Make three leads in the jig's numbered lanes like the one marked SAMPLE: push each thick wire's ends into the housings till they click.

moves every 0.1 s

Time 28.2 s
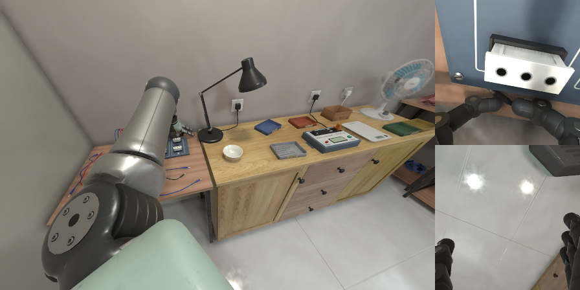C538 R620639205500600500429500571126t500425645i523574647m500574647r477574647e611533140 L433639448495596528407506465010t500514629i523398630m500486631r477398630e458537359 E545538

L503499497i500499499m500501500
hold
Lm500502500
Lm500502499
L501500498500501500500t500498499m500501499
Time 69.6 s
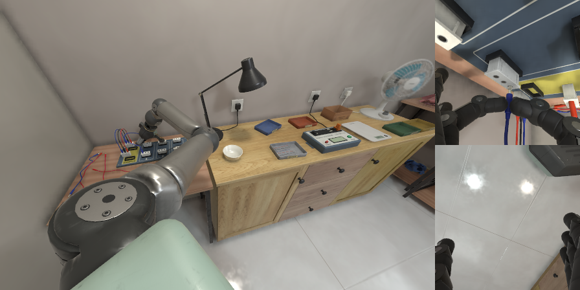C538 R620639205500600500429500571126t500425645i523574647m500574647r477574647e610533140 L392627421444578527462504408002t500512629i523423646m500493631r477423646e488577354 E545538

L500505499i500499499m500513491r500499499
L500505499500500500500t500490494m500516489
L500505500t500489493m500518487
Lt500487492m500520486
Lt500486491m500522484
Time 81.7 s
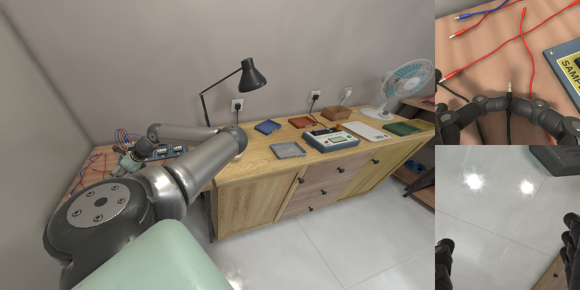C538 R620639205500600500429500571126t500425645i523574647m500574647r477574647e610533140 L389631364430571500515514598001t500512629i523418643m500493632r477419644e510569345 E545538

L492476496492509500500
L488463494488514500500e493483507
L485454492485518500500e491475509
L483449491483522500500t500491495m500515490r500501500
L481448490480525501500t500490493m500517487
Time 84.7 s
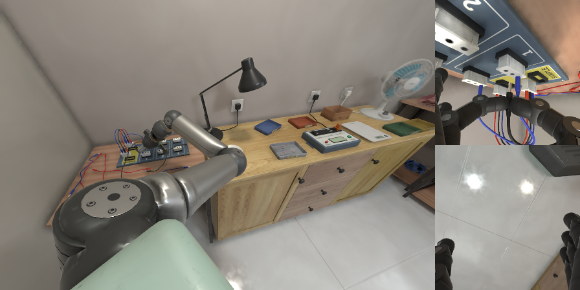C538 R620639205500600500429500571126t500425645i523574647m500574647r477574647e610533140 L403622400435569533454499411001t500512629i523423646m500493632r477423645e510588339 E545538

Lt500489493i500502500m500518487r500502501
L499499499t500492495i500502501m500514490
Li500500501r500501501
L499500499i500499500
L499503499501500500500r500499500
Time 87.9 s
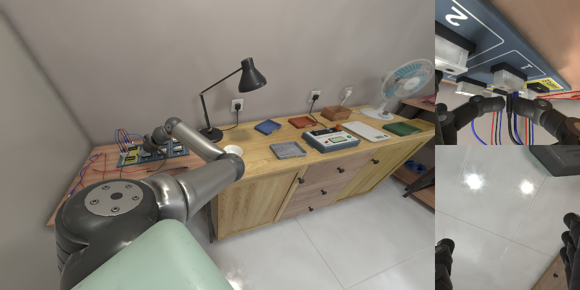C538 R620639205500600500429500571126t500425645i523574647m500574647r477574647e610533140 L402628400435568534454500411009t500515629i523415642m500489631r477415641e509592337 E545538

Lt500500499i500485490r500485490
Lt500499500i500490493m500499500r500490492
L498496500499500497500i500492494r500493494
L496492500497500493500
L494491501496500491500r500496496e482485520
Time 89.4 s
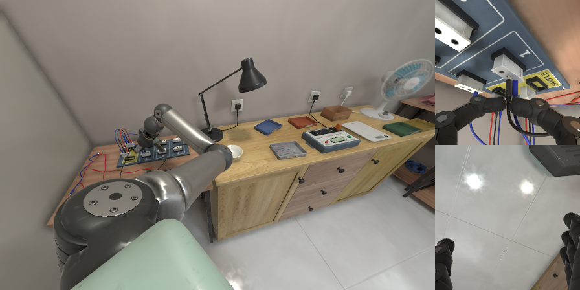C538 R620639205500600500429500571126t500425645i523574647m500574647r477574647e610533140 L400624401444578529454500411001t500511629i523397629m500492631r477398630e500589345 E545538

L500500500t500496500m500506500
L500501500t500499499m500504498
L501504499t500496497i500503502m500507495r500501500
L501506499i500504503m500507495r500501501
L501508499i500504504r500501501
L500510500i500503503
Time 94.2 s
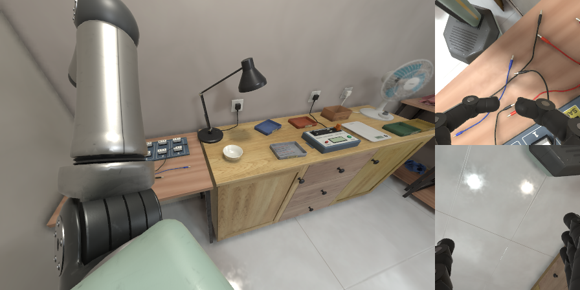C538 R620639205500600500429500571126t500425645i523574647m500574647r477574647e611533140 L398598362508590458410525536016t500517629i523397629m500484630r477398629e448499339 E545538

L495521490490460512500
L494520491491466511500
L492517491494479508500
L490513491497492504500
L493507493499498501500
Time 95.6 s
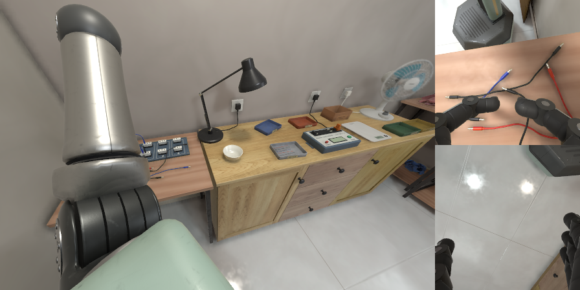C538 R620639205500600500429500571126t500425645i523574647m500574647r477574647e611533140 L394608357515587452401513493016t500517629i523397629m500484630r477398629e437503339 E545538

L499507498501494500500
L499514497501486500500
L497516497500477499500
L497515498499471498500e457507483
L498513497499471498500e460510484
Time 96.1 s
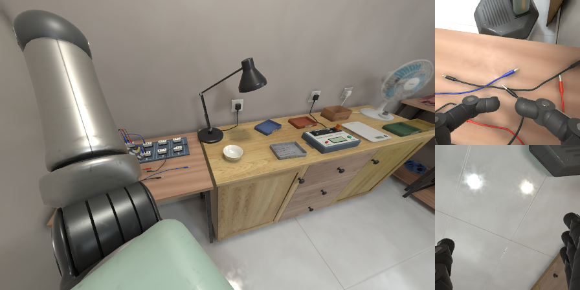C538 R620639205500600500429500571126t500425645i523574647m500574647r477574647e611534140 L394615357533586461411514457016t500517629i523397629m500484630r477398629e423506334 E545538

L498511498498474498500e469516491
L498511498497474497500e474526500
L498514498496474496500e475536506
L498517497495475495500e476541507
L499518496496483496500e483533505
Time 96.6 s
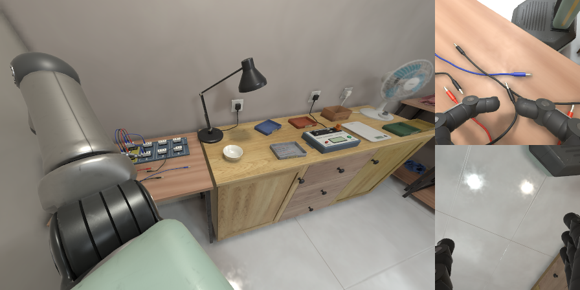C538 R620639205500600500429500571126t500425645i523574647m500574647r477574647e611534140 L393623356553581475441514421016t500517629i523397629m500484630r477398629e409521334 E545538

L500517497498492498500e491520503
L501511498
hold
hold
hold
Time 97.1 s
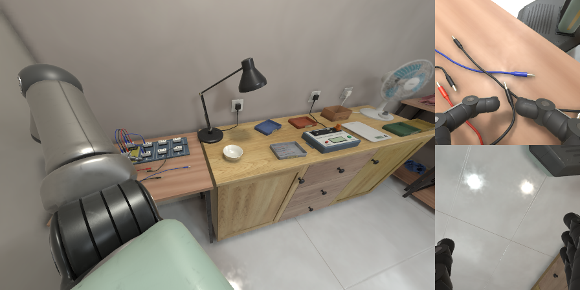C538 R620639205500600500429500571126t500425645i523574647m500574647r477574647e611534140 L393627356554581477444514418016t500517629i523397629m500484630r477398629e406526335 E545538

L501507499
L503515499
L504519499
L504518498501500501500
L504514497
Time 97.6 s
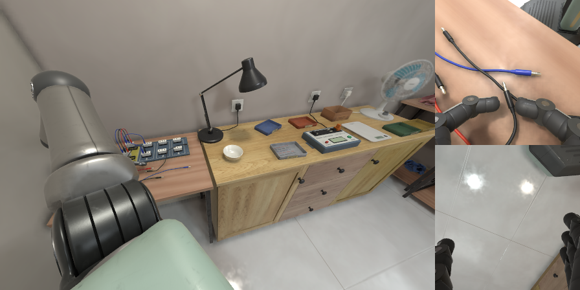C538 R620639205500600500429500571126t500425645i523574647m500574647r477574647e611534140 L395636356554581477444514418016t500517629i523397629m500484630r477398629e407530338 E545538

L502508498
L501504498
hold
hold
Lt500499501m500501501
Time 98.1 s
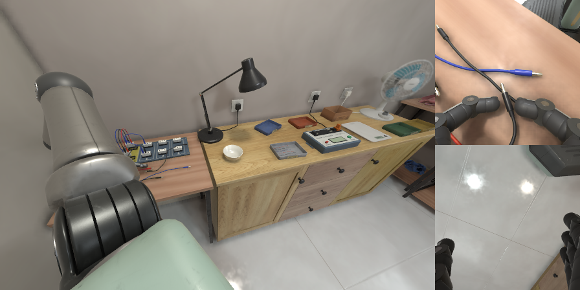C538 R620639205500600500429500571126t500425645i523574647m500574647r477574647e611534140 L396637355554581477444514418015t500517628i523397629m500484630r477398629e408530339 E545538

Lt500496500m500504500
Lm500505500
Lt500496500m500505500
Lt500497500m500505500
Lt500497501m500505500
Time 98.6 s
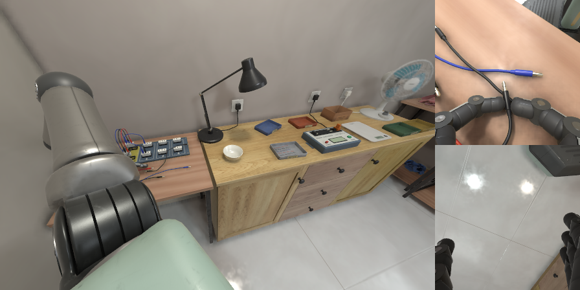C538 R620639205500600500429500571126t500425645i523574647m500574647r477574647e611534140 L396637355554581477444514418005t500513629i523397629m500490631r477398629e408530339 E545538

Lt500497501m500505500
Lt500498499i500501501m500505497
Lt500493496i500506505m500512492r500505504
Lt500489493m500518487r500506505
L499498499t500488492i500506505m500520486r500506505
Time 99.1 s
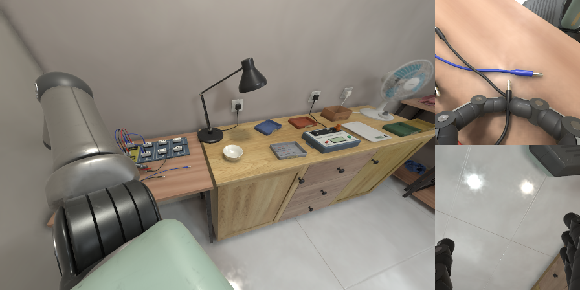C538 R620639205500600500429500571126t500425645i523574647m500574647r477574647e611534140 L396637355554581477444514418002t500511629i523402633m500492631r477402633e408530339 E545538

L499491499t500491494i500506505m500515490r500506505
L500484499t500493495i500506505m500513492r500506505
L500480499i500507505r500507505
L500480498i500507505r500507504
L500486499i500504503r500506504
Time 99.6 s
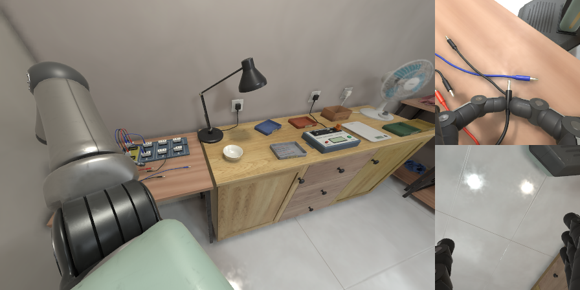C538 R620639205500600500429500571126t500425645i523574647m500574647r477574647e611534140 L396629355553581477444514419002t500511629i523411640m500492631r477412640e409525337 E545538

Li500503502r500507504
Li500501500r500507504
Lr500504502
L500498499501501500500i500501500r500503501
L500491501505507500500i500504502r500502501
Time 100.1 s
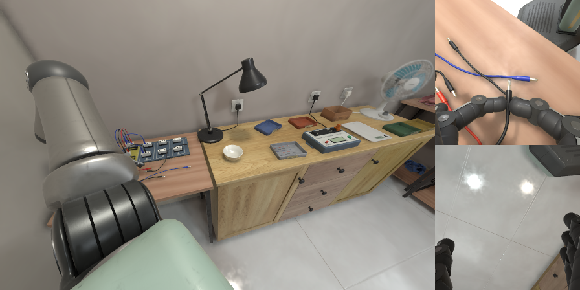C538 R620639205500600500429500571126t500425645i523574647m500574647r477574647e611533140 L396628356553582477442515420002t500511629i523413641m500492631r477419644e409524337 E545538

L501483503511515500500i500506503r500503501
L503474505517524500500
L504468507520531501500i500505502r500503501e533473507
L505467508521536502500t500492495i500504502m500514491e535469503
L505469509522540502500t500490494m500516489e537472502
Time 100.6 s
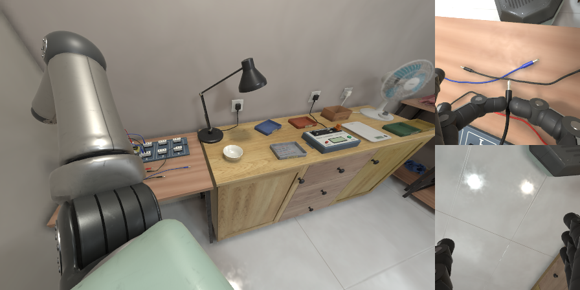C538 R620640205500600500429500571126t500425645i523574647m500574647r477574647e611534140 L397614360540590481411534470002t500511629i523421644m500492631r477422645e424512340 E545538

L504473509521542502500t500489493i500502501m500519487e538478503
L504476510519542503500t500487491m500521485e537481502
L505479511518544504500t500486490m500523483e539486503
L505482511516545504500t500485489m500525480e539492505
L505483511514546505500e538493503
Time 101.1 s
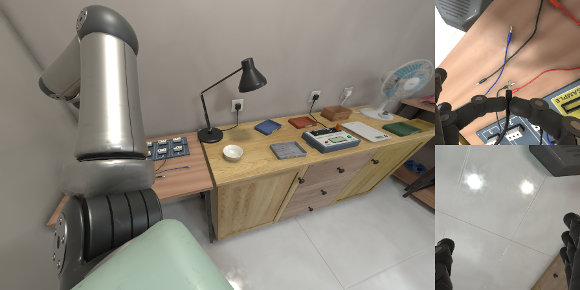C538 R620639205500600500429500571126t500425645i523574647m500574647r477574647e611534140 L400602366521597487420524555001t500511629i523422645m500492631r477422645e444503342 E545538

L505484511512546505500e539497504
L505486510510547506500e540504507
L505487511509547507500e538501503
L506487512507547507500e537502501
L506487511505547508500e537508504
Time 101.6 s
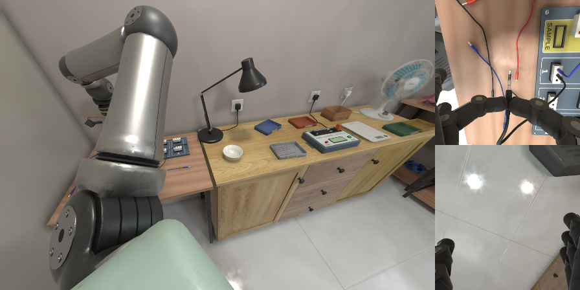C538 R620639205500600500429500571126t500425645i523574647m500574647r477574647e611533140 L403595373500600494493506600001t500511629i523422645m500492631r477422645e465503344 E545538

L505489511502547509500e538514505
L506490513500547509500
L507490513498546510500
L507490513497546510500e534513499
L507491514495546511500e531510496
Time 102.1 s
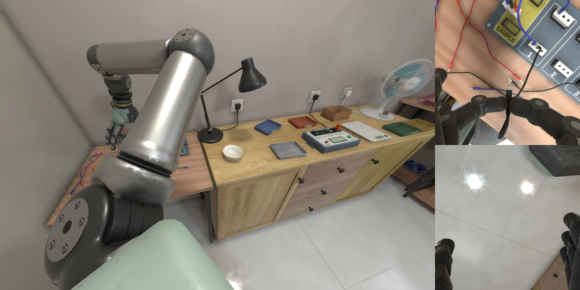C538 R620639205500600500429500571126t500425645i523574647m500574647r477574647e610533140 L406590381479598501571514569001t500511629i523422645m500492631r477422645e485512345 E545538

L507492514493545512500e531515497
L508493515491545513500
L509494516489544513500
L509496517488543513500
L509497518486543514500
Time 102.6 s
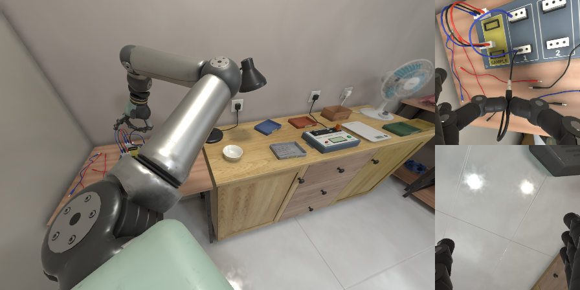C538 R620640205500600500429500571126t500425645i523574647m500574647r477574647e610534140 L411587390459591508591541491001t500511629i523422645m500492631r477422645e500524345 E545538

L508499519484542515500
L506501521483541516500
L503505523481540516500e514534501
L500509525479538517500e509535502
L496516529478537517500e503540505
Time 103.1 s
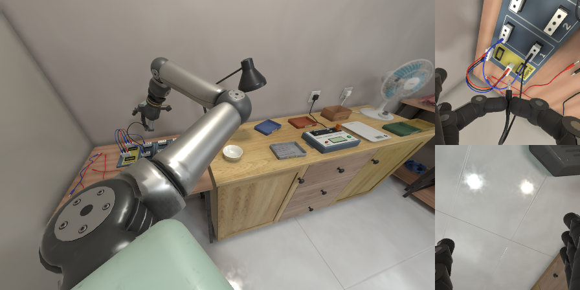C538 R620640205500600500429500571126t500425645i523574647m500574647r477574647e610534140 L413589401443581514548547426001t500511629i523422645m500492631r477422645e509542345 E545538

L492522532477535517500e497544508
L487527533477532517500e489549509
L485533532478529516500
L487543526480526514500
L489547519483521512500
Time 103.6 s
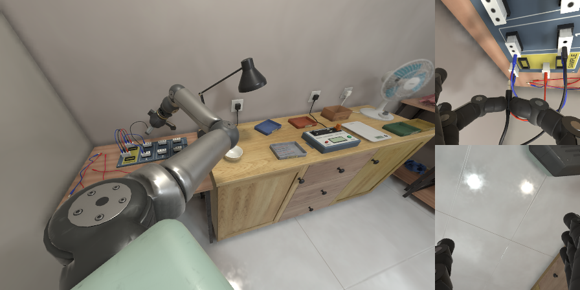C538 R620640205500600500429500571126t500425645i523574647m500574647r477574647e610534140 L406609419429568520481509402001t500511629i523422645m500492631r477422645e504568349 E545538

L485543510489514509500
L479533503495507504500
L477520500498503501500
L479509499t500488492i500501500m500520485r500501501
L488502499t500491494i500503501m500515489r500503501
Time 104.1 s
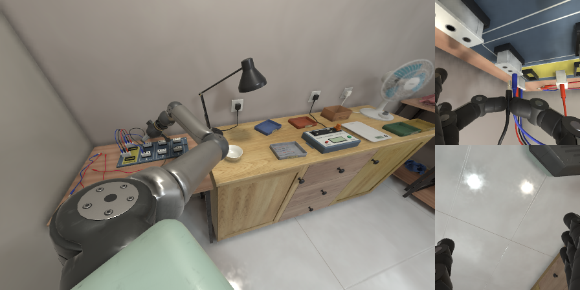C538 R620640205500600500429500571126t500425645i523574647m500574647r477574647e610534140 L396622421427565521471499404001t500511629i523423645m500492631r477423645e496581350 E545538

L496499499t500493495i500502501m500513491r500502501
Lr500501500
Li500499500r500499499
L499500500
L499503500
L498506500
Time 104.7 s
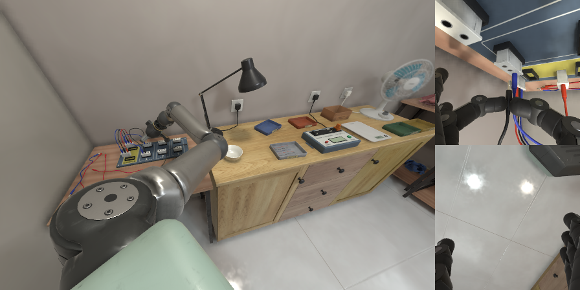C538 R620640205500600500429500571126t500425645i523574647m500574647r477574647e610534140 L396623421427565521471499404001t500511629i523423646m500492631r477424645e495581350 E545538

L499508500
L499509499
L499508499e501500500
L499507500e501500500
L500505499
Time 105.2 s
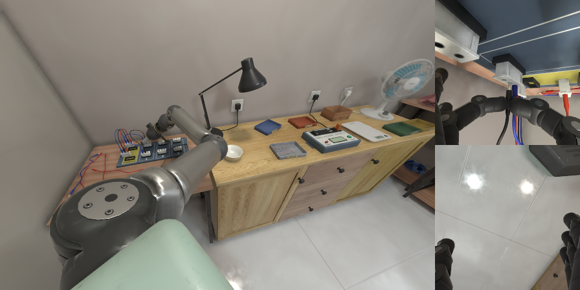C538 R620639205500600500429500571126t500425645i523574647m500574647r477574647e610533140 L395626422427565521471499404001t500511629i523423646m500492631r477424645e495582350 E545538

L499505499t500491495i500499499m500515490r500499500
Lt500490494m500517488
L499503499t500488492m500519485
Lt500487491m500522483
Lt500485490m500524481
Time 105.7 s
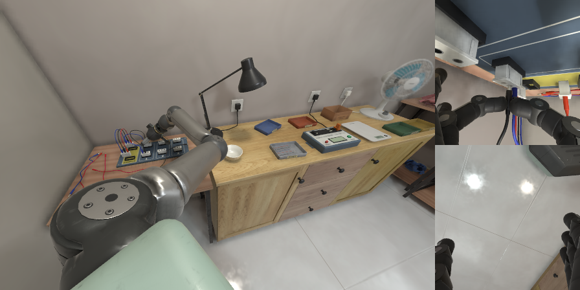C538 R620639205500600500429500571126t500425645i523574647m500574647r477574647e610533140 L395627422427565522471500404001t500511629i523422645m500492631r477423645e495583350 E545538

Lt500488492m500519486
L499501500t500496498m500507496
L500500500t500501500m500501500
Lm500499500
Lt500501500
L499499500t500502500m500498500
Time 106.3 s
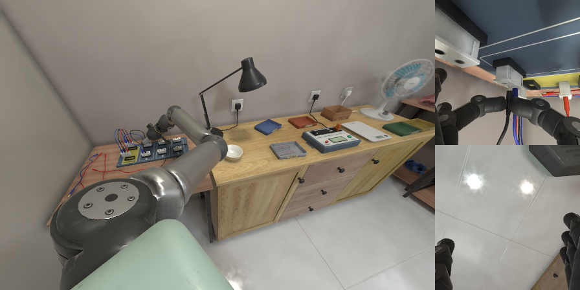C538 R620639205500600500429500571126t500425645i523574647m500574647r477574647e610533140 L396627422427565521471499404003t500512629i523422645m500492631r477423645e495583350 E545538

Lt500504500m500496500
L499499499t500506500m500495500
Lt500504500i500499499r500498499
Lt500501500i500488494m500497500r500488494
L499499499500500499500t500499500i500483491m500499499r500483491
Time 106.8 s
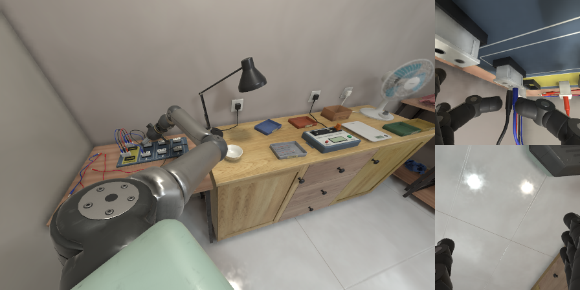C538 R620639205500600500429500571126t500425645i523574647m500574647r477574647e610533140 L395627422427565521471499404013t500517629i523419643m500487631r477419644e495582350 E545538

L498496499499500494500i500485491r500484490
L497493499498500490500i500487491r500487491
L496491500497500489500i500491493r500491493
L497493500497500490500i500493495r500494495
L498495499499500493500
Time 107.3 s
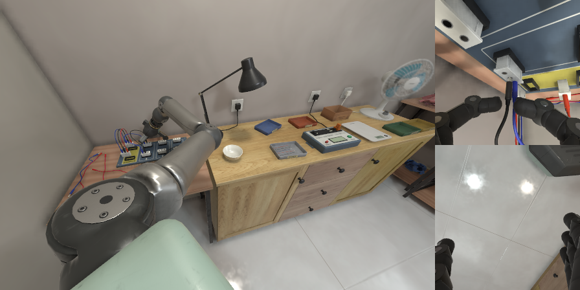C538 R620639205500600500429500571126t500425645i523574647m500574647r477574647e610533140 L395624422438576518471500404012t500516629i523399631m500486630r477399631e489573355 E545538

Lr500499499
Lr500497497
Lt500498500i500499499m500502500r500497497
Lt500495500m500505500
hold
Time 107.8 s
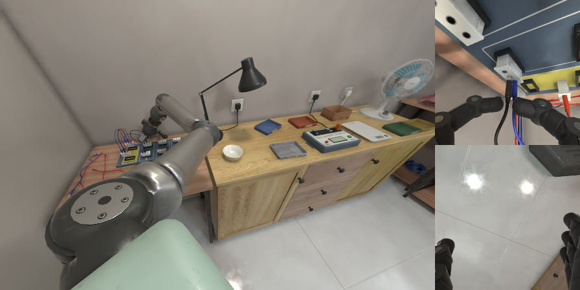C538 R620639205500600500429500571126t500425645i523574647m500574647r477574647e610533140 L395624422440578518471501404007t500514629i523398629m500489631r477400632e488571356 E545538

Lt500495500m500505500
Lt500496500m500505500
Lt500496500m500505500r500497497
Lt500498498m500505497
Lt500491494i500505504m500515490r500500499
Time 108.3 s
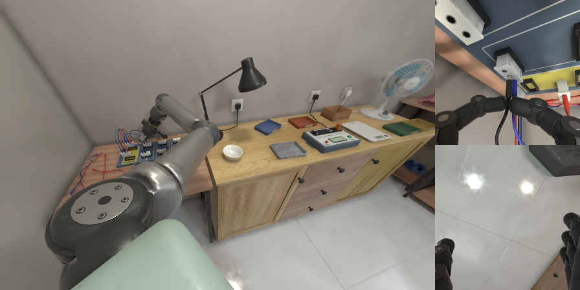C538 R620639205500600500429500571126t500425645i523574647m500574647r477574647e610533140 L395624422440578519471501404001t500511630i523398629m500492631r477401632e488571356 E545538

Lt500486489i500506505m500523482r500503502
Lt500484488i500506505m500525480r500505504
Li500506505r500504503
L500502499i500506505r500503502
L500504499i500507505r500502501
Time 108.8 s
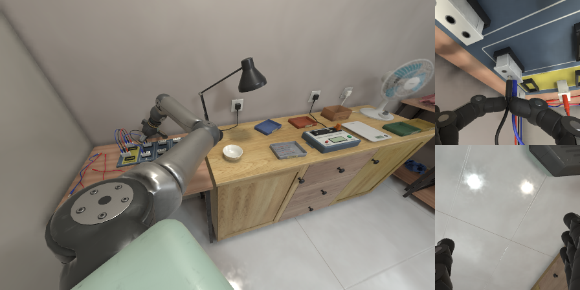C538 R620639205500600500429500571126t500425645i523574647m500574647r477574647e610533140 L395624422440578519471501404001t500511629i523407637m500492631r477411640e488572356 E545538

L501506499i500507504r500501500
L501508499i500506504
L500510500i500507504r500497498
L499511500i500507504
L498511500i500504502
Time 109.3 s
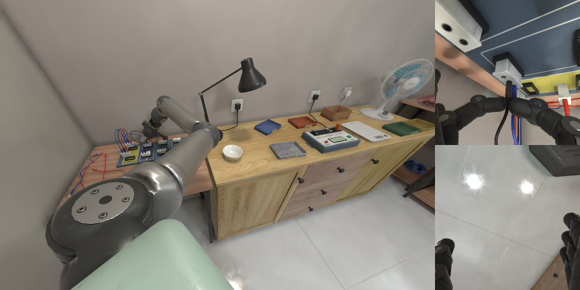C538 R620639205500600500429500571126t500425645i523574647m500574647r477574647e610533140 L395626422440578519471501404001t500510629i523417643m500491631r477415642e488573356 E545538

L498509500i500503501
L499507500
Li500503501
Li500503501
hold
hold
L499508500
L499509500
hold
L499510500
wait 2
L499506500t500486490i500498499m500524483r500496497
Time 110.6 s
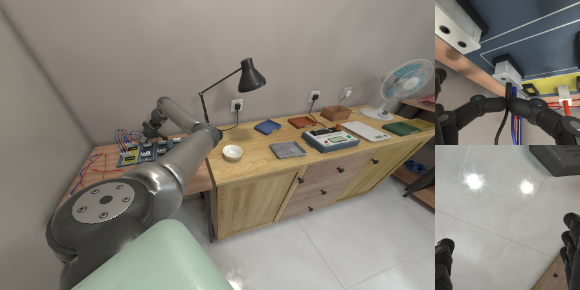C538 R620640205500600500429500571126t500425645i523574647m500574647r477574647e610533141 L394626422440577519471501404001t500510629i523422645m500491631r477414642e488574356 E545538

L500503500t500491494i500490495m500515490
L501503500t500501499i500482490m500500498r500489492
L505502499t500507500i500483489m500493499r500482486
L516498499t500508501i500487491m500492500
L524490496501498500500t500507501i500491492r500490491
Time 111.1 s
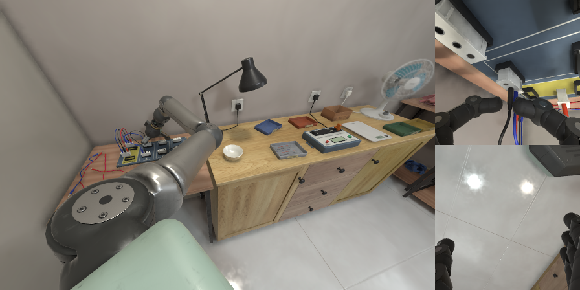C538 R620639205500600500429500571126t500425645i523574647m500574647r477574647e611533140 L400626421440578518471501404013t500516629i523402633m500486630r477400632e491573354 E545538

L523481482506491499500t500503500i500494495m500497501r500496496
L517475467512483498500r500497497e534489486
L508475456518474497500r500498498
L501477451523468496500
L496479449525465496500t500499500
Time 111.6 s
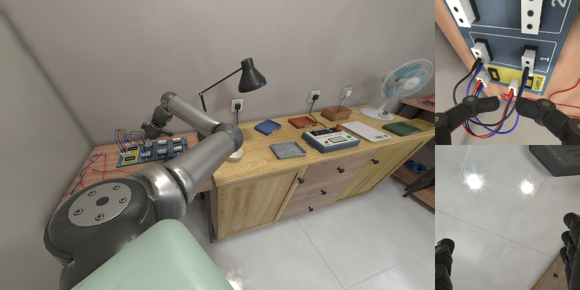C538 R620640205500600500429500571126t500425645i523574647m500574647r477574647e610533140 L405615404437576516508527404016t500518629i523397629m500484631r477401633e507569347 E545538

L494480451526464496500
L490481453527464496500r500498498
L486482454528465497500e512485493
L478484458528465497500e503487499
L470487462528464497500r500497498e492488507
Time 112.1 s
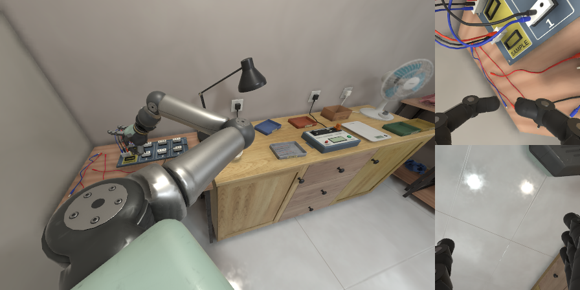C538 R620640205500600500429500571126t500425645i523574647m500574647r477574647e610534140 L397604376433573512565566463015t500517629i523397629m500484631r477403634e514562343 E545538

L459491472529465498500e480489516
L453496483529466499500r500496497
L450501492529466499500r500496496
L449508498530466499500
L450515502531466500500r500497497
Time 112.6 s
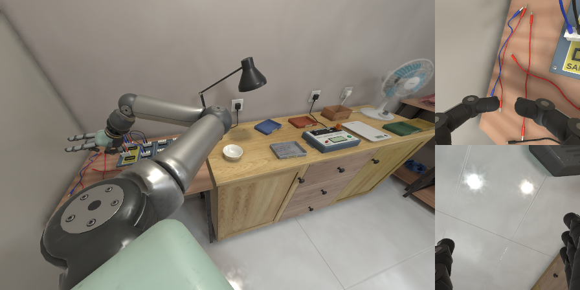C538 R620639205500600500429500571126t500425645i523574647m500574647r477574647e610533140 L374603370429570507567564538015t500517629i523397629m500484631r477401632e498557353 E545538

L453521505532467501500r500498498
Re501500500 L458528509532468501500e467502512
Re501500500 L464534512530470501500e468503509
L469535513527473502500e471506507
L474534511523478502500r500497498
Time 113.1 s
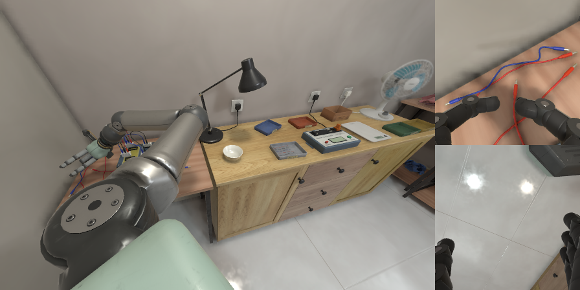C538 R620640205500600500429500571126t500425645i523574647m500574647r477574647e611534140 L351621375425566502521522595015t500517629i523397629m500484631r477402633e479559360 E545538

L484529507514488501500
L492523503505496500500r500496496
L498511501501499500500r500497497
L500503499
hold
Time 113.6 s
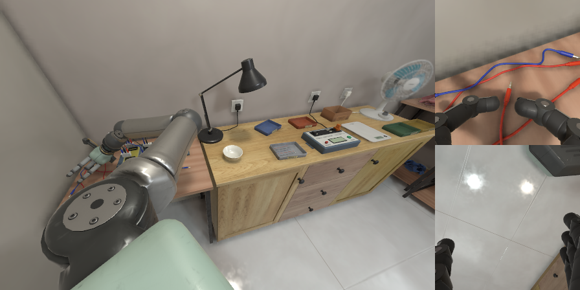C538 R620640205500600500429500571126t500425645i523574647m500574647r477574647e611534140 L348630377424565501514514598015t500517629i523397629m500484631r477398629e473563360 E545538

hold
L495507499
L490514498
L488518498
L490517499
